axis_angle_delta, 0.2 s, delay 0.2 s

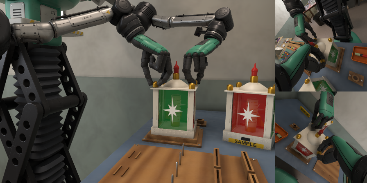R 370 25 976, -1 1 -100, 99 13 0, 11, tips 15 33 124, 24 58 125, 6 59 125, -10 42 56, -22 42 51. L 475 131 974, 1 0 -100, 70 72 0, 10, tips 15 -35 124, 24 -59 125, 5 -59 125, -10 -42 56, -22 -42 51. Base. Camera 523 -604 1028, -31 94 -13, 95 31 0

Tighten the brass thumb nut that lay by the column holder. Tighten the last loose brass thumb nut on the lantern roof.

right position: -0.1 0.0 -0.1; rotation: 0.02 0.05 1.00 12.0; gripper: 1.5; thumb: 0.0 -0.2 0.0; index: 0.0 0.3 0.0; middle: 0.0 0.3 0.0; ring: 0.0 0.0 0.0; little: 0.1 0.0 0.1
left position: -0.1 -0.1 0.1; rotation: -0.15 -0.05 0.99 12.2; gripper: 1.4; thumb: 0.0 0.2 0.0; index: 0.0 -0.2 0.0; middle: 0.0 -0.2 0.0; ring: 0.0 0.0 0.0; little: 0.0 0.0 0.0
base: 0.0 0.0 0.0
